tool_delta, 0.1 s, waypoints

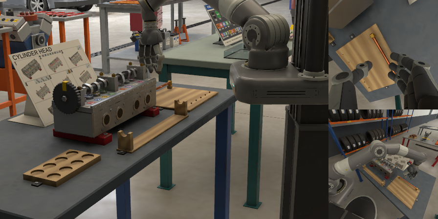R -53 475 2228, 6 99 -10, -50 11 86, 45, tips 0 -42 176, 30 27 178, 0 26 178, -30 26 178. Base. Camera 614, 0 29 96, 100 1 0

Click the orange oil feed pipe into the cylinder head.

R482519521499497471483t500516499i500496500m500498500r500498500 B500500501
